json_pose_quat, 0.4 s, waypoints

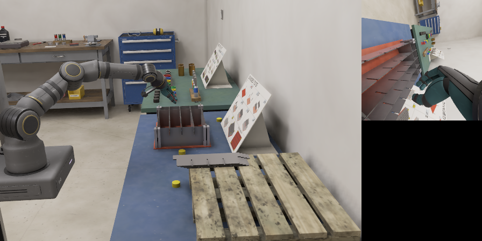R 584 440 985, 58 3 -82, 5 100 7, 18, tips 12 24 104, 20 55 105, 6 55 105. Base. Camera 556 -1207 1444, 3 95 -32, 100 -4 -3
{"arm": {"position": [0.584, 0.440, 0.985], "rotation": [0.302, 0.033, 0.952, 0.026], "gripper": 0.018, "thumb": [0.012, 0.024, 0.104], "index": [0.020, 0.055, 0.105], "middle": [0.006, 0.055, 0.105]}, "base": [0.000, 0.000, 0.000]}

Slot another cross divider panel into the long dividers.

{"arm": {"position": [0.571, 0.356, 0.984], "rotation": [0.439, -0.067, 0.894, -0.063], "index": [0.020, 0.054, 0.105], "middle": [0.006, 0.054, 0.105]}}
